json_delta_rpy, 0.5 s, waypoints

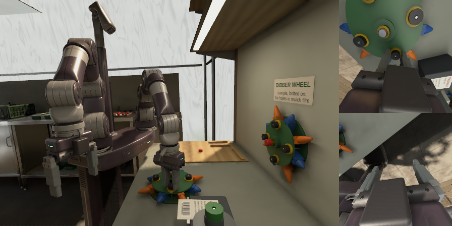R 230 -402 177, 1 0 -100, 0 -100 0, 94. L 386 -157 59, 0 0 -100, 99 -17 0, 31. Base. Camera 634 -662 403, -43 89 -15, 90 43 -4

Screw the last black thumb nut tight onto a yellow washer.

{"right": {"position": {"x": -0.1, "y": -0.1, "z": -0.1}}, "left": {"position": {"x": 0.6, "y": -0.2, "z": 0.1}, "rotation": {"roll": 0.1, "pitch": 0.1, "yaw": 3.1}, "grip": 0.00}, "base": {"forward": 0.0, "left": -0.1, "turn_left": 0.0}}
